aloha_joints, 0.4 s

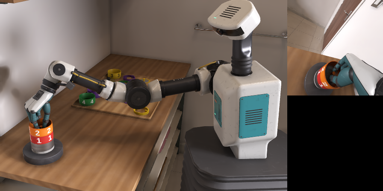R joints 81 -5 42 22 -86 -37, 741 -107 926, 1 1 -100, 71 71 1, 4, tips 16 32 125, 16 57 126, 7 45 63, -10 43 56, -22 42 51. Torso joints 227. Base. Camera 451 944 1543, -8 -90 -42, -100 7 4
[1.419, -0.080, 0.740, 0.389, -1.495, -0.642, 0.04, 0.016, 0.032, 0.125, 0.016, 0.057, 0.126, 0.007, 0.045, 0.063, -0.010, 0.043, 0.056, -0.022, 0.042, 0.051, 0.227, 0.000, 0.000, 0.000]

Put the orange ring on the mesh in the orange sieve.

[1.475, -0.078, 0.728, 0.392, -1.535, -0.624, 0.17, 0.015, 0.025, 0.124, 0.015, 0.069, 0.125, 0.007, 0.044, 0.069, -0.010, 0.041, 0.061, -0.021, 0.040, 0.054, 0.227, 0.000, 0.000, 0.000]
